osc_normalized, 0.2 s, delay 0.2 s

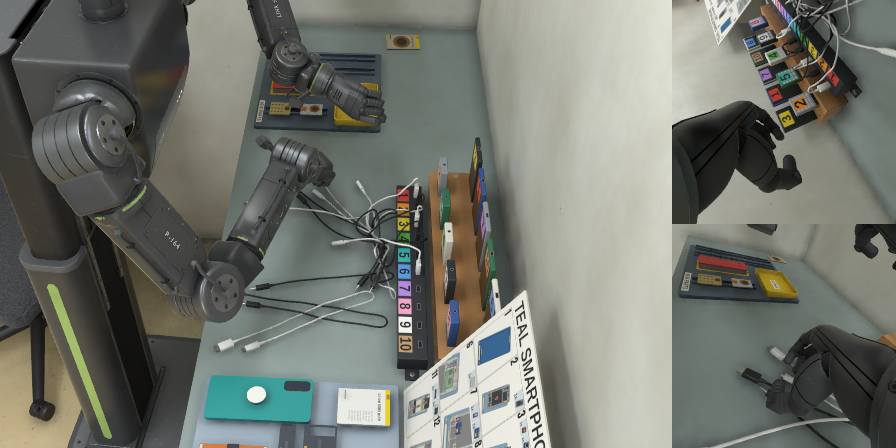R 308 181 39, -30 22 -93, 62 79 -1, 13, tips 14 21 90, 14 58 92, 5 37 62, -8 34 55, -18 33 50. L 452 263 165, 80 43 -42, -47 88 0, 13, tips 14 -22 90, 14 -57 91, 5 -36 62, -8 -34 56, -18 -33 50. Base. Camera 492 -991 1109, -7 70 -71, 99 11 0

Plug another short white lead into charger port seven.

[0.059, 0.030, -0.061, 0.007, -0.009, -0.097, 0.64, 0.000, 0.000, 0.000, 0.000, 0.000, 0.000, 0.000, 0.000, 0.000, 0.000, 0.000, 0.000, 0.000, 0.000, 0.000, 0.000, 0.000, 0.000, 0.000, 0.000, 0.000, 0.69, 0.000, 0.000, 0.000, 0.000, 0.000, 0.000, 0.000, 0.000, 0.000, 0.000, 0.000, 0.000, 0.000, 0.000, 0.000, 0.000, 0.000, 0.000]
